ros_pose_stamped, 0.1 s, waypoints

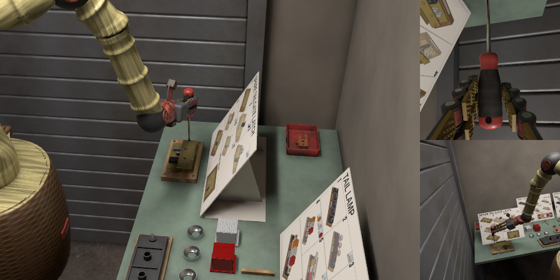R 511 402 204, 25 89 -39, -96 27 0, 32. Base. Camera 647 -972 1078, -4 80 -59, 100 5 0
pose: {position: {x: 0.5105, y: 0.4022, z: 0.2042}, orientation: {x: -0.503, y: 0.663, z: 0.333, w: 0.443}}
gripper: {position: 0.0323}
base: {forward: 0.0000, left: 0.0000, turn_left: 0.000}

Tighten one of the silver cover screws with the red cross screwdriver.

pose: {position: {x: 0.5074, y: 0.4018, z: 0.2002}, orientation: {x: -0.471, y: 0.691, z: 0.310, w: 0.453}}
gripper: {position: 0.0000}
base: {forward: -0.0002, left: -0.0004, turn_left: 0.000}
